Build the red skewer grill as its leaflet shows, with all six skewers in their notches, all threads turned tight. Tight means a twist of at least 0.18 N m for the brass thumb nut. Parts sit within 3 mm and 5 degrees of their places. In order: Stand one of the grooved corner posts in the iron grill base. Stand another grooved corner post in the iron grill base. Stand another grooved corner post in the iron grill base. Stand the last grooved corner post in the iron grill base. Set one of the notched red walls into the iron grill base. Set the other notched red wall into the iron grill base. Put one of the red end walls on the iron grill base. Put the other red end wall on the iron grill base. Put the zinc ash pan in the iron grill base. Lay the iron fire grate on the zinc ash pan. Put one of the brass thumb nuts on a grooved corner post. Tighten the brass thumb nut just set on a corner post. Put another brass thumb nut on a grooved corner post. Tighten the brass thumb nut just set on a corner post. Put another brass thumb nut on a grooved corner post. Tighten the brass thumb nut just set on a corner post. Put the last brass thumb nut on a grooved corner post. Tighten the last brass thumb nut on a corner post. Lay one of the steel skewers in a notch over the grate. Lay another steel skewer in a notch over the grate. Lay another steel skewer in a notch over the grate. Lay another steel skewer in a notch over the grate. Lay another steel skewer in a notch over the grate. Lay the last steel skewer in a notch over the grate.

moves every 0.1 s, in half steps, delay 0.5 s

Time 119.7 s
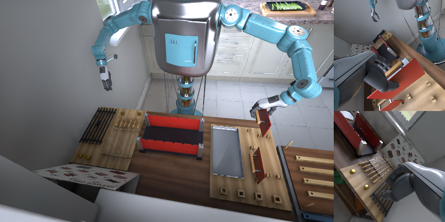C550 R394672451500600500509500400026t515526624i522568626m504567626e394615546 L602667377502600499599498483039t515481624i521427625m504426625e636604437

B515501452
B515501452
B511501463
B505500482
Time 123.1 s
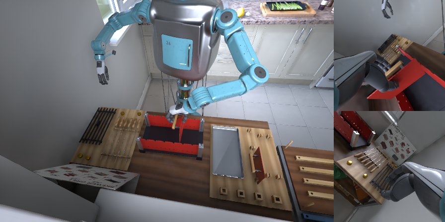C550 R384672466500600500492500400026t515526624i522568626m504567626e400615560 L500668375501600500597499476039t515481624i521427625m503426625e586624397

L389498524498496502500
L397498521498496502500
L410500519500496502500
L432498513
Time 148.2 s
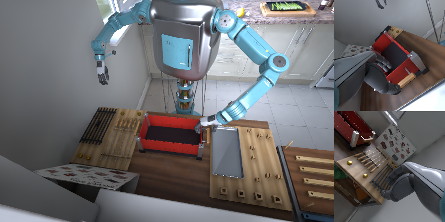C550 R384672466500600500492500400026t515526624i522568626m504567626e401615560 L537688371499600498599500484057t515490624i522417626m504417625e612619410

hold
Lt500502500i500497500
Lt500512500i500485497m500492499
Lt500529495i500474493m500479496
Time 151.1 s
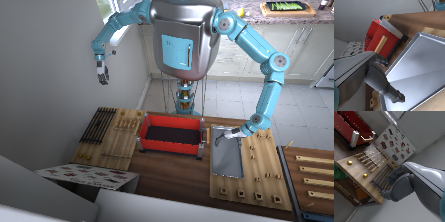C550 R384672466500600500492500400026t515526624i522568626m504567626e400615560 L567712359495597476599501483096t515512622i521394623m504392624e617624417

hold
hold
hold
L500510500
L500522502
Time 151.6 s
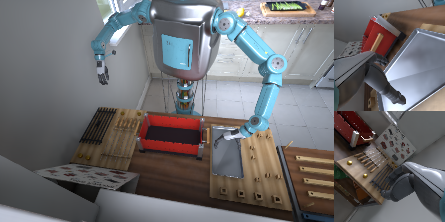C550 R384672466500600500492500400026t515526624i522568626m504567626e400615560 L567714359495597475599500483096t515515621i521391622m504391624e615626417

L498532502
L500538500
L500536500
L500528500t500503498i500497498m500497498
L500516500498500498500t500504498i500496498m500496498
L500510500m500497498
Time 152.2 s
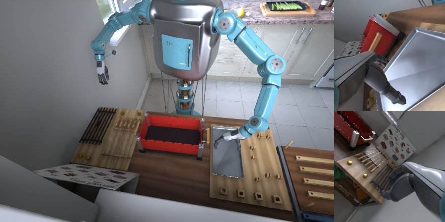C550 R384672466500600500492500400026t515526624i522568626m504567626e400615560 L567716359495597474599500483096t515515621i521391622m504391624e614628417

L500508500t500506497i500494497m500494496
L500508498t500503498i500498498m500497498
L500506498500500498500t500506497i500492495m500492495
L502506498500498496500t503506497i500496497m500494497
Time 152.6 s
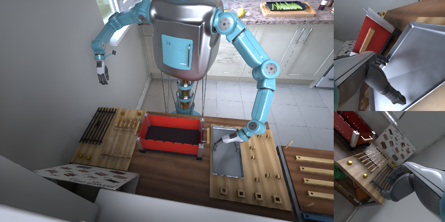C550 R384672466500600500492500400026t515526624i522568626m504567626e400615560 L567724360495597475599501483096t515516621i521391622m504390624e609633417

L504506498499498494500t500511493i500491493m500488492
L504508498499498492500t499512493i500495497m499490495
L506506499499498492500t497519486i500490492m499484490
L506504499499498490500t499526477i500485487m499482488
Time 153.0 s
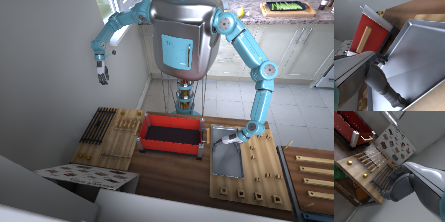C550 R384672466500600500492500400026t515526624i522568626m504567626e400615560 L567725359496596474599500483096t515520619i521385619m504386620e608634417

L508504497499498490500t500529475i501484486m499480486
L510504497499498492500t501532472i501483486m499476484
Lt502537469i501483487m500475484
Lt504541465i501482487m500475484
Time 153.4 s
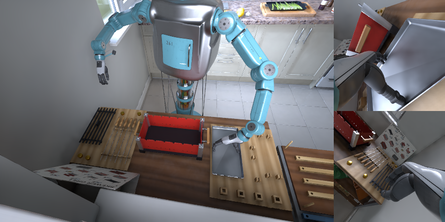C550 R384672466500600500492500400026t515526624i522568626m504567626e400615560 L568726359498596473599498484096t515516620i521381615m505384617e608634417

Lt505545460i501482486m500474483
Lt506546458i501481486m500473483
L502502500500500496500t506547456i501480485m500472482
Lt508547456i501479484m500471481
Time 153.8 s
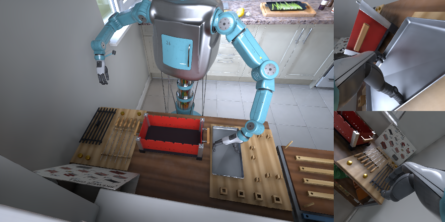C550 R384672466500600500492500400026t515526624i522568626m504567626e400615560 L569726359502596473599494485096t513511620i521377610m504380611e609633417

Li501478482m501470480
Lt512547456i502477481m502469479
Lt514547456i502477480m502469478
Lt516548456i502477479m503468477e495510506
Lt518549456i502477479e495520513
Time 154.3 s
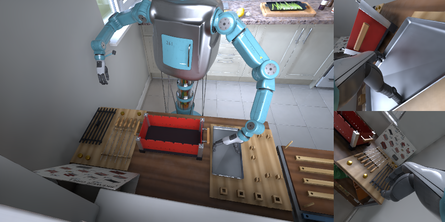C550 R384672466500600500492500400026t515526624i522568626m504567626e400615560 L570726359503596473599494486096t508511620i521377610m503377610e610633417

Lt519549455i502476478e492524517
Lt518550454i501476477m502469476e492524517
Lt517550454e490524519
Lt517550453i500477476m501470475e486526519
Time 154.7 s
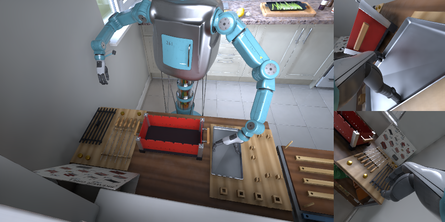C550 R384672466500600500492500400026t515526624i522568626m504567626e400615560 L570726359503596473599493486096t507509621i521374610m503375610e610633417

Lt517550454i500476476e484528518
Li500476475m501469474
Li499476475
Lt516551453
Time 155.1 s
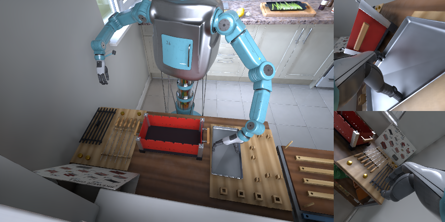C550 R384672466500600500492500400026t515526624i522568626m504567626e401614560 L570726359503596473599493486096t512507622i522373609m505373610e608638421

Lt516551453i499476474
Lt516551453m500470474
Li498475473
L500498502t516551453
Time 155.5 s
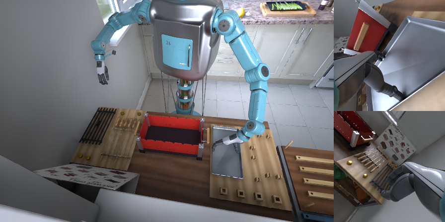C550 R384672466500600500492500400026t515526624i522568626m504567626e401615560 L570726359503596473599493486096t513507622i522372609m505373610e606642424

L500486502
L500464500t516551454i498475473m499470475
L498436498i497475473
L498418498e542464506
L500410500
L500408500i497475472
L498408500i496475472
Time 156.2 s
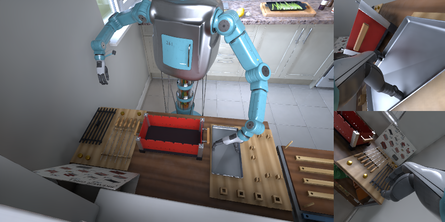C550 R384672466500600500492500400026t515526624i522568626m504567626e400615560 L570725359504596473599492486096t516506623i522372608m505372609e607642425

L498406500500498500500t510551454m498471476
L498404500500492500500
L485412504500484502500
L452442513500474502500i496476472
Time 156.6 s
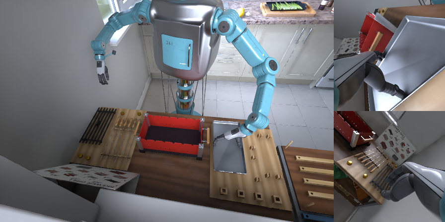C550 R384672466500600500492500400026t515526624i522568626m504567626e400614560 L570710359504596472599491486096t519507623i522371608m505372609e615634426

L421472522500468502500
L403488528500464502500t510551454
L396494529498464502500
L394498531498464502500
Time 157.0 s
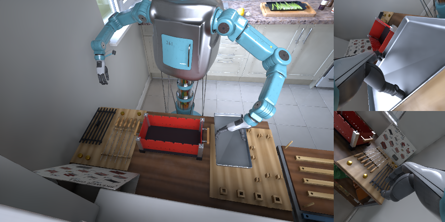C550 R384672466500600500492500400026t515526624i522568626m504567626e400614560 L570693359505596472599491487096t519507623i522371608m504372609e624622426

L394498529498464502500
L401496528498462502500e417594501
L411496525498462502500t509551454e413586505
L425498520498464502500i497476474
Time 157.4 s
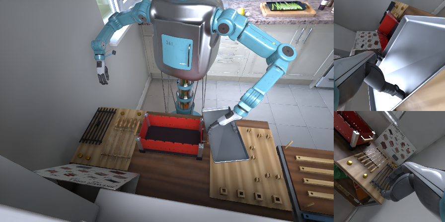C550 R384672466500600500492500400026t515526624i522568626m504567626e400614560 L556683363512596473599491510096t519507623i521371607m504372609e624620425

L438498516498464500500
L442498514498464500500
L442498516496464500500i497476475
L442498516496466500500
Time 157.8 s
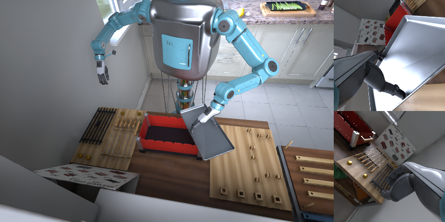C550 R384672466500600500492500400026t515526624i522568626m504567626e400614560 L535683369519595476593491537096t519507623i521371607m504372609e610638424

L442496516498466500500
L442496514498464500500t509551454
L442498514498464500500i498476474
L442498516498464500500
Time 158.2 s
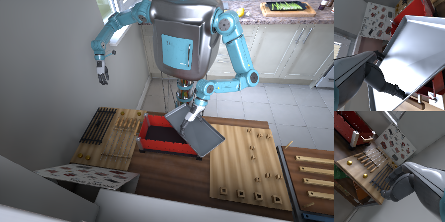C550 R384672466500600500492500400026t515526624i522568626m504567626e400614560 L521683373525595481579492561096t519507623i521371607m504372609e593651425

L444498516498466500500
L444496516498466498500t510552454i499476473
L450502513498466498500
L463514510498468500500
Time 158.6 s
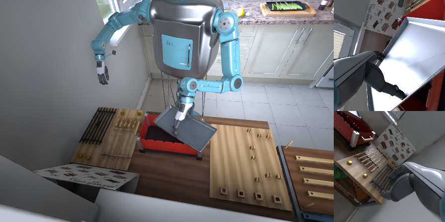C550 R384672466500600500492500400026t515526624i522568626m504567626e400614560 L509682377530595486560493580096t518507623i520371608m504372609e574657427

L481522506498474500500
L494520501498482500500i498475472
L498514500498490500500t506551454
L500506500
